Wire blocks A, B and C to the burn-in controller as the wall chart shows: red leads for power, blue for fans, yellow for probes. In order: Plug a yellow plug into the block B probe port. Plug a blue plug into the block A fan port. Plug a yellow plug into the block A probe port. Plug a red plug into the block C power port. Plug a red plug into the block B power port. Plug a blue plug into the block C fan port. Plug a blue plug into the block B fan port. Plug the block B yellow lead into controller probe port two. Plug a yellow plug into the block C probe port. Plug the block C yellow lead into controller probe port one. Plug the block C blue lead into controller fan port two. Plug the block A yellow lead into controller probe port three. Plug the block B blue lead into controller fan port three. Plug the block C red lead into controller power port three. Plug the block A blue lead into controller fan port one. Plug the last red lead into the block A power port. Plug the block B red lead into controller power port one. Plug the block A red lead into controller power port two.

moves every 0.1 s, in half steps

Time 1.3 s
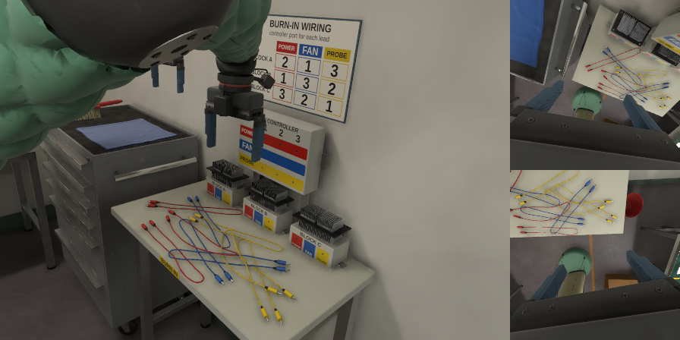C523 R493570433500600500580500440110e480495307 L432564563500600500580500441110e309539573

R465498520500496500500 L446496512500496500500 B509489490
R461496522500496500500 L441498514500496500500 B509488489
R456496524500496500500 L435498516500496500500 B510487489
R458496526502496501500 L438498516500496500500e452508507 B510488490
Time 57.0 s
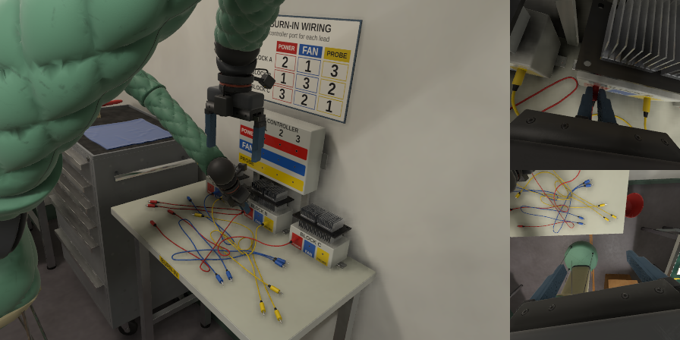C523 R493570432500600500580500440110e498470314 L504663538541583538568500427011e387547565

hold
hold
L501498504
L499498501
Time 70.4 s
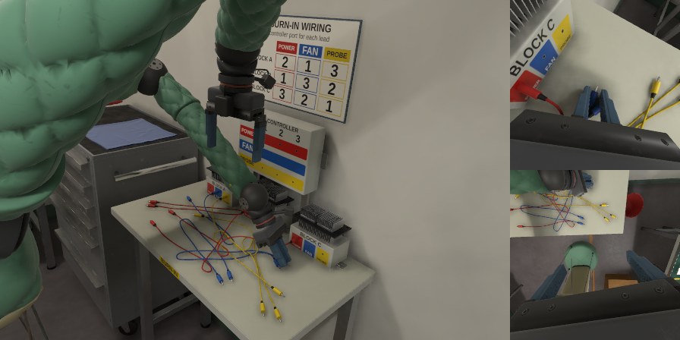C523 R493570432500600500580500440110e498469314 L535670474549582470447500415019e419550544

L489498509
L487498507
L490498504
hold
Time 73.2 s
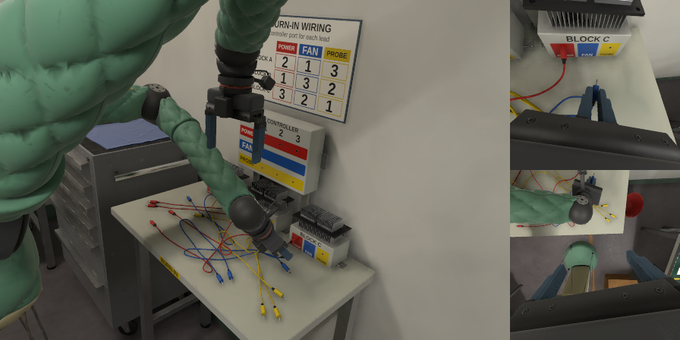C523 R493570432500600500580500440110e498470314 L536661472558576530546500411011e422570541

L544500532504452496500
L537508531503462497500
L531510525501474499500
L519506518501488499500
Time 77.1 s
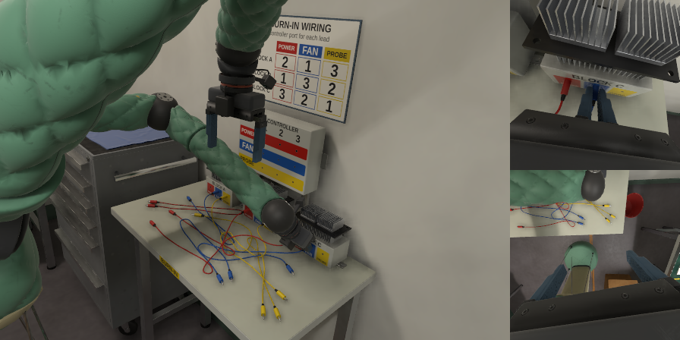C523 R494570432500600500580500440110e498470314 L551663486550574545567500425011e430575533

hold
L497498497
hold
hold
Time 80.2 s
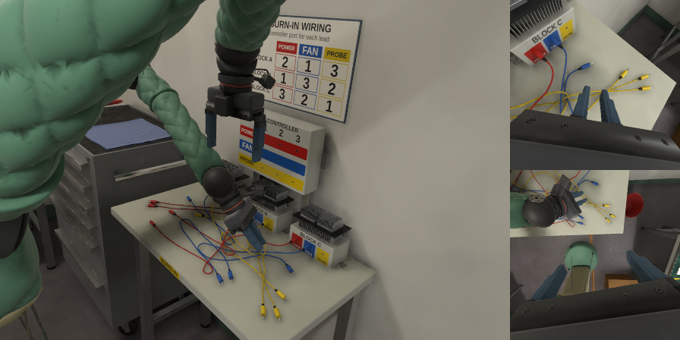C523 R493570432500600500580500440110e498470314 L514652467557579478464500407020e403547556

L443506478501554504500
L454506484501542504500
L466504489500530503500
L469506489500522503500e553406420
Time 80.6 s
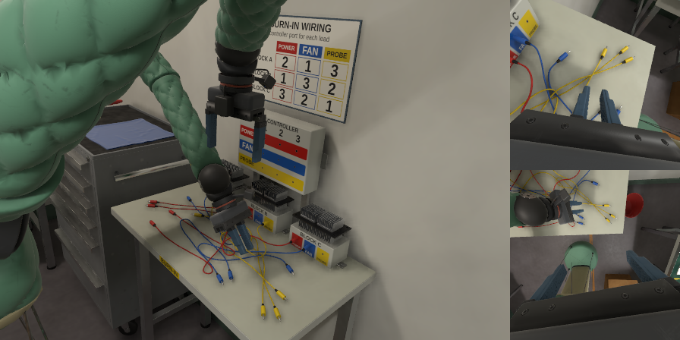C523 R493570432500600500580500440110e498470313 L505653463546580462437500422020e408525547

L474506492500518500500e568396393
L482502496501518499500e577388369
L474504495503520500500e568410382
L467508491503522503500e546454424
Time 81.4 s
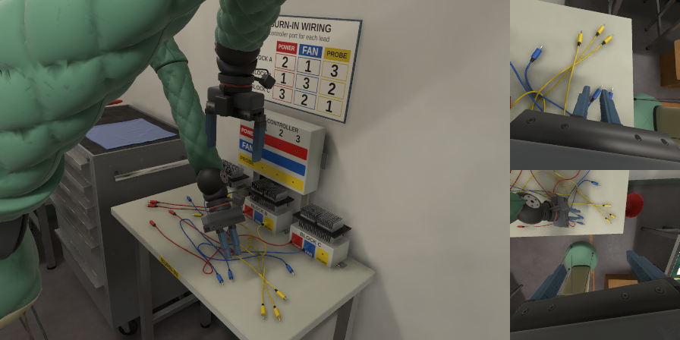C523 R493570433500600500580500440110e498469314 L496657461532582452417500444020e419507527

L483518495501514501500e516522498
L490512496500508500500e514520500
L494504497
hold
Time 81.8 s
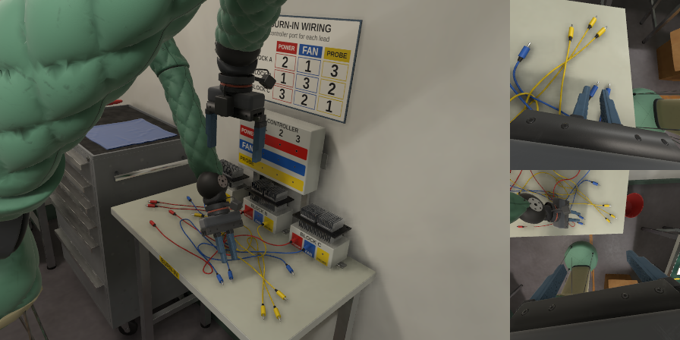C523 R493570432500600500580500440110e498469314 L494660460529582450414499449020e420509528

hold
hold
L497498500
L497498500
L497498500501500499503
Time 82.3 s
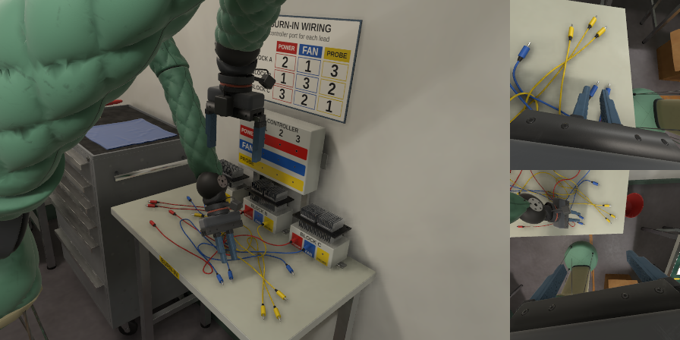C523 R493570432500600500580500440110e498469314 L493660460529582450414499449020e420509528

L499506499
L501520493503500500500
L503532491
L501536493501500501500e525540494
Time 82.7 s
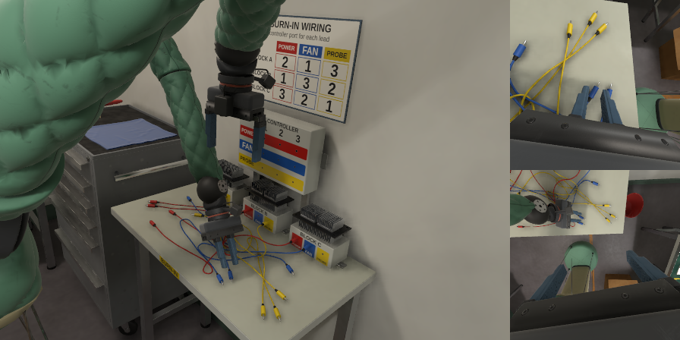C523 R493570432500600500580500440110e498469314 L494664459529583452414500449023e422513528

L499532496e520538500
L499522499e516528498
L497510500e510522501
Le508514497
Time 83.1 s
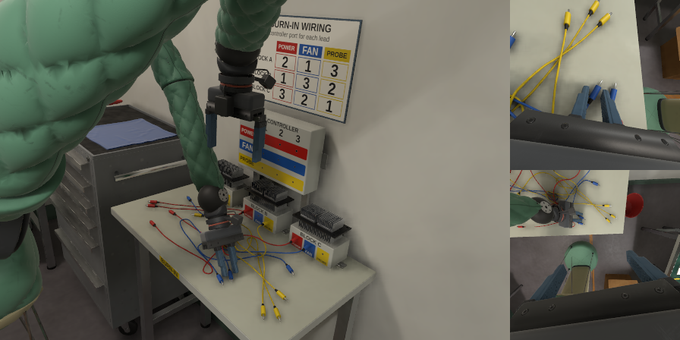C523 R493570432500600500580500440110e498470314 L494670459528583452414500449023e424518529

L497496500
L497498500500500500477
hold
hold
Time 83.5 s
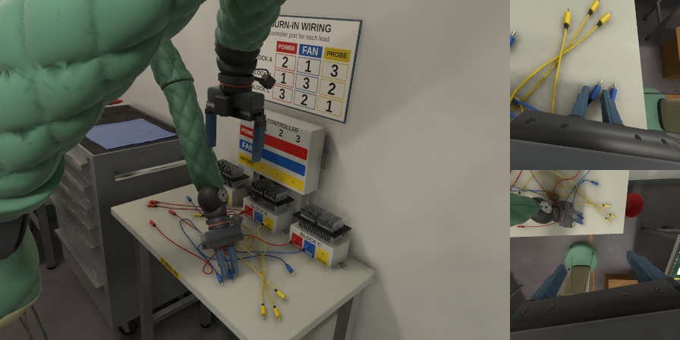C523 R493570432500600500580500440110e498470314 L494670459528583452414500449016e424518528

hold
hold
hold
hold
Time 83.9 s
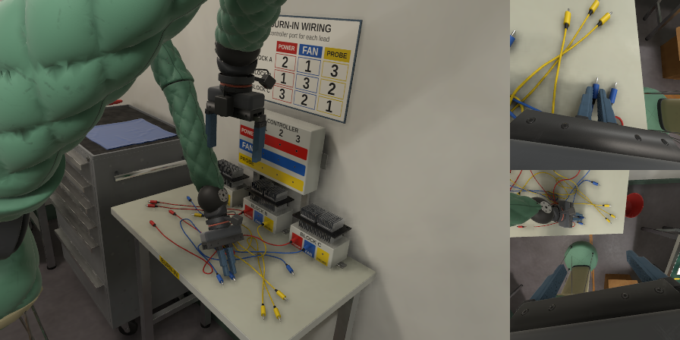C523 R493570432500600500580500440110e498470314 L494670459528583452414500449011e424518528

L499476501501498499500
L499456507501492499500
L502450527500476500500
L506462545500460500500
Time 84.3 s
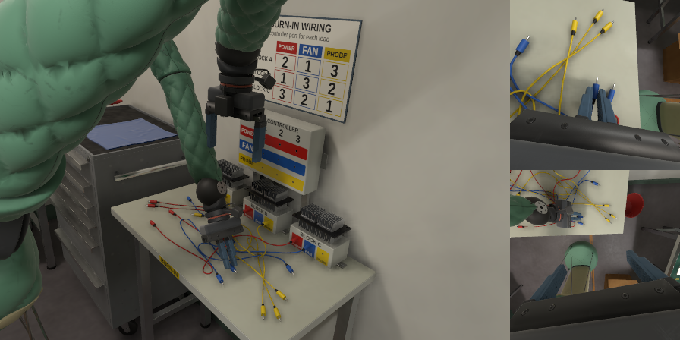C523 R493570432500600500580500440110e498470314 L495663461532583455418500442011e420512529

L508470558500450500500
L509478559500448500500e454526559
L509484556500448500500
L507490559500448500500e436574586
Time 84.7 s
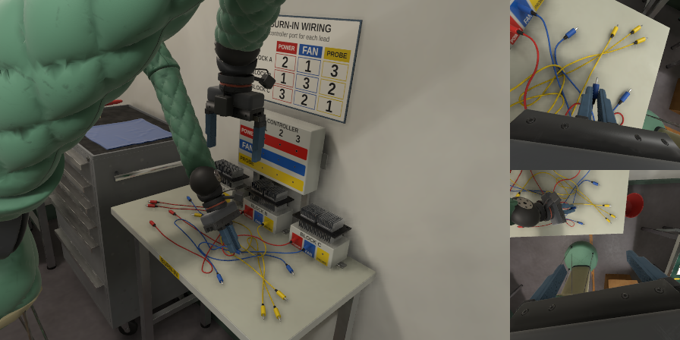C523 R493570432500600500580500440110e498469314 L497659474546583470445500416011e409516542

L509490562499446499500e428598592
L508490561499448499500e429612584
L505492561501448499500e442606566
L505494561501448499500e464582540
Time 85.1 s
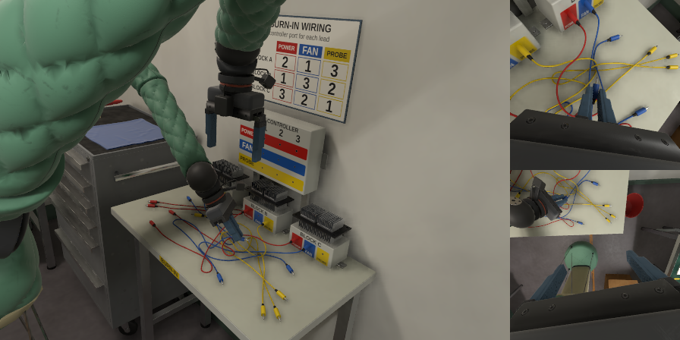C523 R493569432500600500580500440110e498470313 L499657487554583490482500402011e393536560

L507496562501448499500e478556523
L508498564500448500500
L508502564500448500500
L509500565501448499500
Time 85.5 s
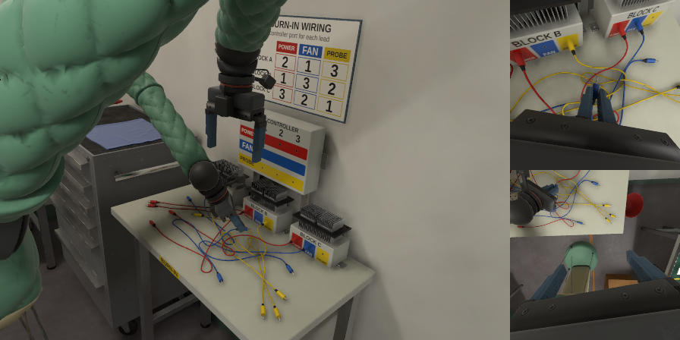C523 R493570432500600500580500440110e498470313 L502657501554583511520500402011e389546564

L507504568500448500500
L508506566500448500500
L511512563501452501500e523522491
L512514554503460500500e530520487
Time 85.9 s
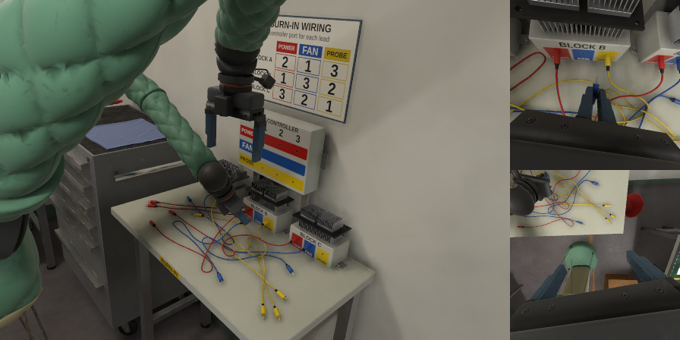C523 R493570432500600500580500440110e498470313 L503659513547584528552500414011e390551564

L512514539501474499500
L509514525500486500500
L504510515500494500500
hold
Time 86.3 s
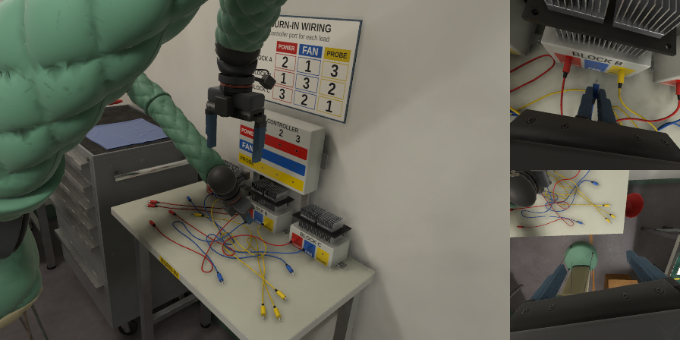C523 R493570432500600500580500440110e498470313 L506663521541584536565500424011e393553563

L499498501
hold
hold
hold
L499496510
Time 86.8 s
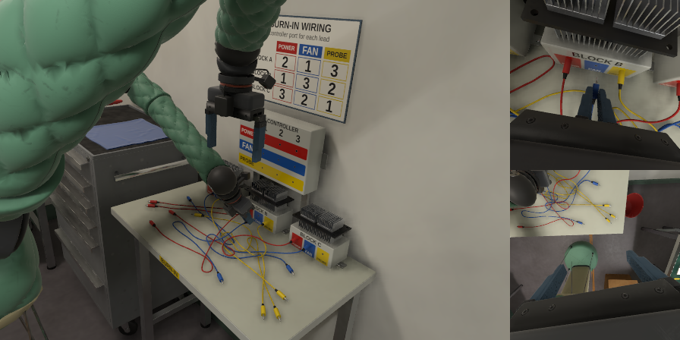C523 R493570432500600500580500440110e498470313 L507663521542583536566500424011e393554563

L502496518
L506496520
L509498514
L510498510
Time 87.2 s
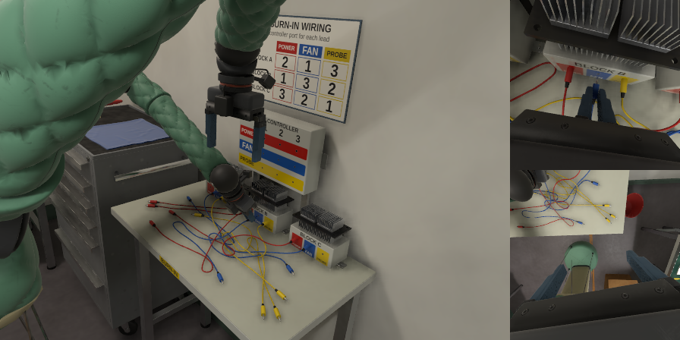C523 R493570432500600500580500440110e498470313 L509663525541583536566500424011e392554563

L509496508
L510496510
L509496511
L512498514
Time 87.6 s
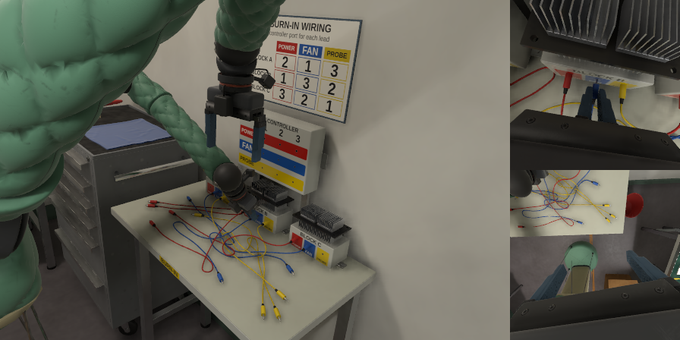C523 R493569432500600500580500440110e498470313 L510663527541584536566500425011e393554563

L513498513
L514498514
L516498515
L513498513
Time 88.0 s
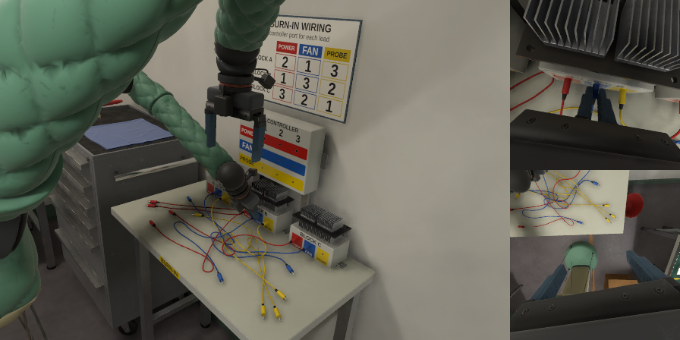C523 R493570432500600500580500440110e498470314 L512663528540584536566501425011e394554562

hold
hold
L504498507
L500498503
L497498500
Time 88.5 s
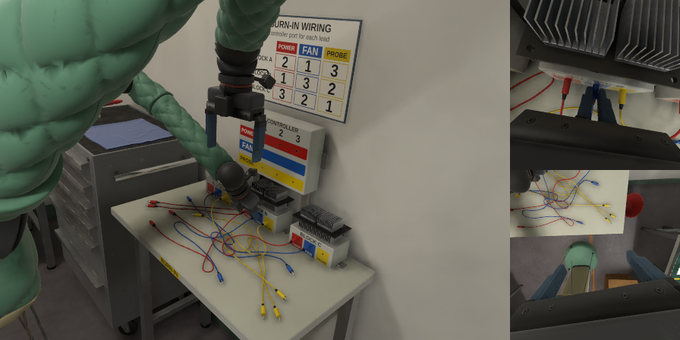C523 R493570432500600500580500440110e498470314 L512663528541584536566500425011e394554562

hold
L499498499
hold
hold
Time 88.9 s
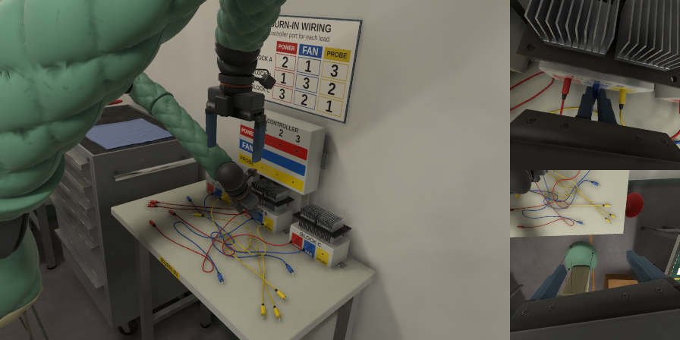C523 R493570432500600500580500440110e498470313 L512663528541584536566500425011e394554563

hold
L499498499500500500510
L499498499500500500509
hold
hold
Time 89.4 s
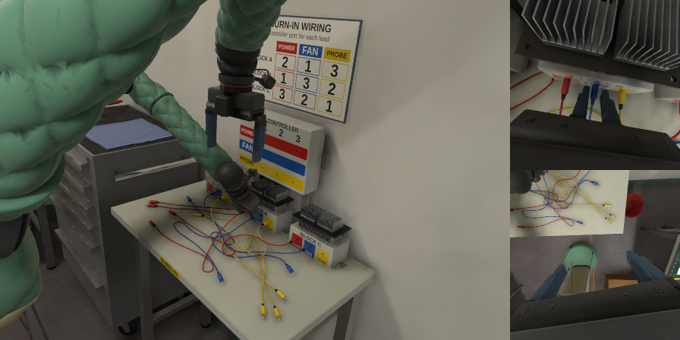C523 R493570432500600500580500440110e498470313 L512663528541584537566501425021e394554562

hold
hold
hold
hold
Le514490491
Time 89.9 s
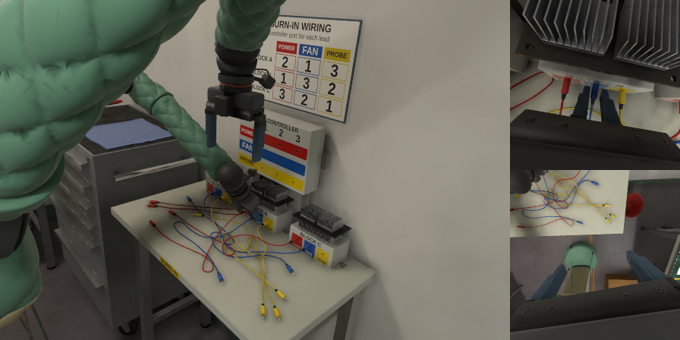C523 R493570432500600500580500440110e498470313 L512663528541584536566501425020e394554562

Le525470483
Le531456477
Le535454473
Le534452471
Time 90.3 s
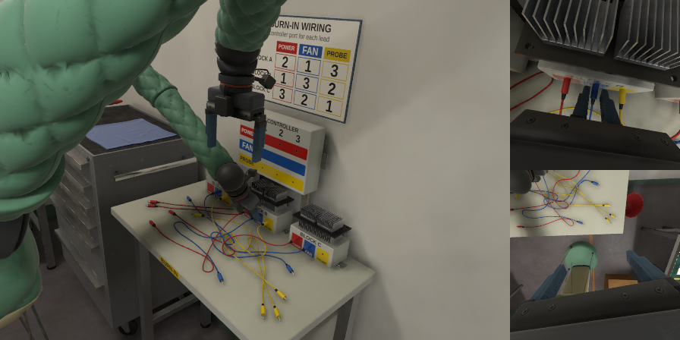C523 R493570432500600500580500440110e498470313 L512663528541583536566500425020e398544558

Le538452467
L493488499e528466474
L486468492e500478494
L480450478500504500500
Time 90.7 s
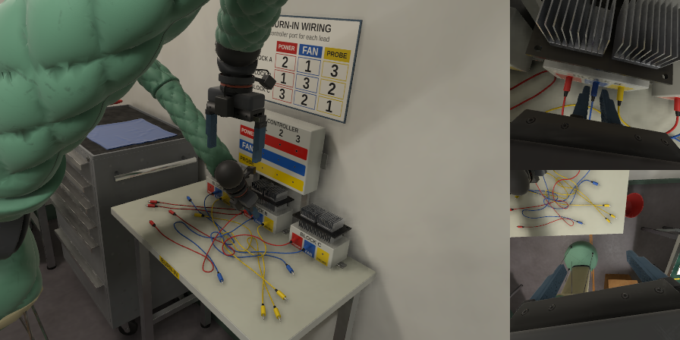C523 R493570432500600500580500440110e498470314 L511659527541583536566500425020e401535555

L477438455500512500500
L485440432500524500500
L500460417500540500500
L514476408500550500500e520484483
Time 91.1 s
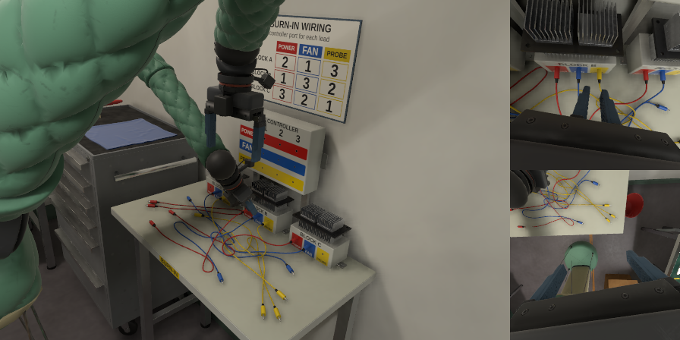C523 R493569432500600500580500440110e498470313 L509649512549583526547501412020e399527554

L520486408499552499500e527488478
L523488408500554497500e531492477
L521494409500554497500e535492473
L521494409499552499500e542490465
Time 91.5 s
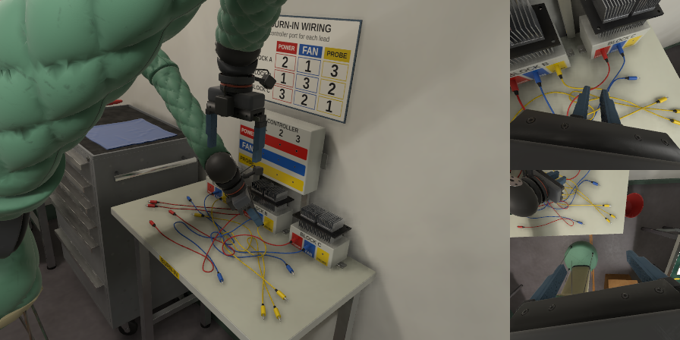C523 R493570432500600500580500440110e498470314 L515648492556583506509501400020e404523549

L521496409499552499500e546484458
L520498411499552499500e552474447
L521502412500554500500e563468430
L521504415500552500500e571458413
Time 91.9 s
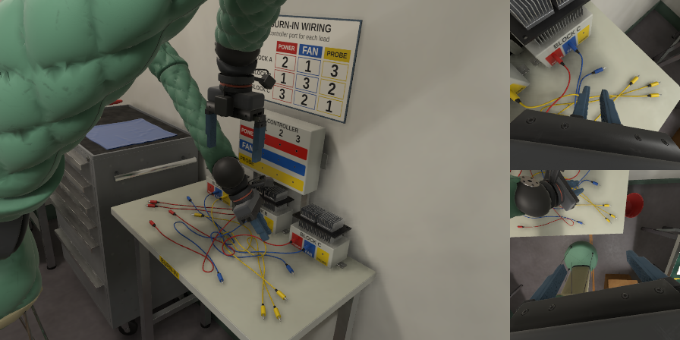C523 R493570432500600500580500440110e498470314 L520648473554583484470500405020e413518539

L519506418499550499500e582442384
L516506426499544499500
L513510429499544499500
L516514429499544499500e583462346
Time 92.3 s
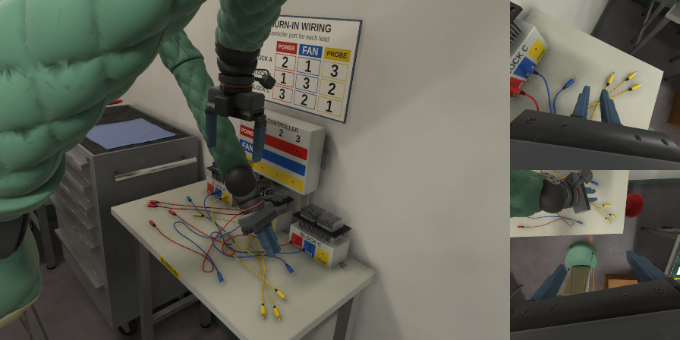C523 R493570432500600500580500440110e498469314 L524651457546582466440500420020e428506515

L515520430500544500500e569498386
L510530435501542501500e557530427
L506532450500532500500e543546461
L505532469499520499500e534548477
